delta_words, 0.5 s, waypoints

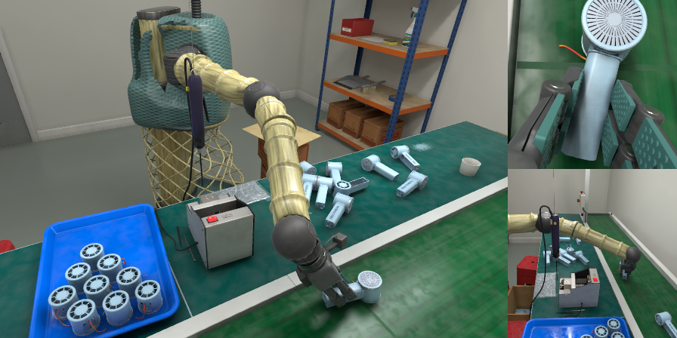R 217 635 508, 55 82 13, 22 0 -97, 28. Camera 672, 1 52 85, 100 -2 0

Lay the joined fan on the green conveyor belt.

R left 2 down 6 near 3 tipaway 0 close 13
